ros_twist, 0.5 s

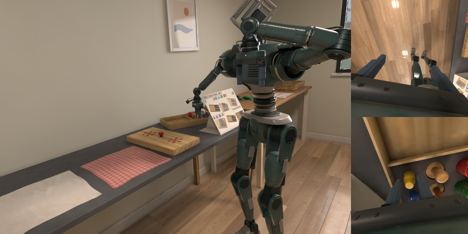R 89 -619 857, -1 0 -100, 0 -100 0, 37. L 359 292 1222, 0 0 -100, 1 -100 0, 110. Base. Camera 996 1000 1336, -38 -89 -25, -91 41 -8

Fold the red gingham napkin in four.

right_twist: {linear: {x: 0.059, y: 0.007, z: 0.186}, angular: {x: 0.00, y: 0.00, z: 0.00}}
right_gripper: {position: 0.037}
left_twist: {linear: {x: 0.000, y: 0.000, z: 0.000}, angular: {x: 0.00, y: 0.00, z: 0.00}}
left_gripper: {position: 0.110}
cmd_vel: {linear: {x: 0.000, y: 0.000}, angular: {z: 0.000}}
